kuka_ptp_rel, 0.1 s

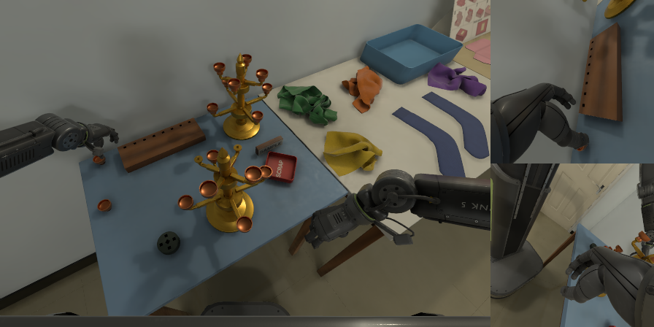R joints 79 71 -115 128 -80 42 116, 293 -181 129, 0 0 -100, -26 97 0, 20, tips 13 23 105, 20 56 105, 5 56 106, -8 34 55, -18 33 50. L joints 69 62 -95 75 64 -30 13, 589 436 111, 4 21 -98, -98 22 1, 54, tips 12 -6 104, 20 -72 105, 5 -72 105, -9 -34 56, -18 -32 50. Torso joints 815. Base. Head 0 54. Camera 126 1 675, 58 0 -81, 0 -100 0

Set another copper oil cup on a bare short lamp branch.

R: GRIP(20.7)
L: PTP_REL {A1 -1.02, A2 -2.11, A3 0.13, A4 -5.36, A5 1.40, A6 1.03, A7 -0.54}
L: GRIP(54.1)
